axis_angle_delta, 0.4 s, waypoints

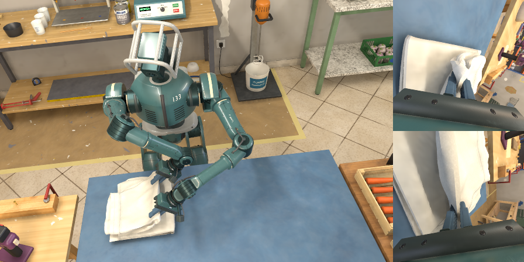R 354 -81 79, 5 -73 -68, 4 -68 73, 9. L 518 -89 77, 5 -73 -68, 4 -68 73, 10. Base. Camera 1245 93 1289, -70 3 -72, 10 99 -6

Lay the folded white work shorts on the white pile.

right position: 0.0 1.5 -1.5; rotation: -0.99 -0.16 0.00 0.7; gripper: 0.5
left position: 0.0 1.5 -1.5; rotation: -0.99 0.14 -0.01 0.8; gripper: 0.5
base: 0.0 0.0 0.0
